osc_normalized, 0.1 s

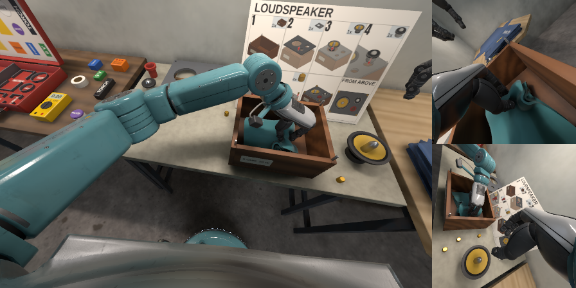R 442 -371 223, 0 0 -100, 78 63 0, 42, tips 15 18 124, 21 75 125, 4 75 125. L 460 -189 48, -2 -14 -99, 10 99 -14, 9, tips 14 -24 125, 19 -47 124, 5 -48 126. Base. Camera 198 6 424, 51 4 -86, 8 -100 0

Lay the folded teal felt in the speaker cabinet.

[0.000, 0.000, 0.000, 0.000, 0.000, 0.000, 0.12, 0.000, 0.000, 0.000, 0.000, 0.000, 0.000, 0.000, 0.000, 0.000, 0.000, 0.000, 0.000, 0.000, 0.000, 0.000, 1.00, -0.002, 0.033, 0.012, 0.005, -0.051, 0.016, -0.004, -0.047, 0.008, 0.000, 0.000, 0.000]
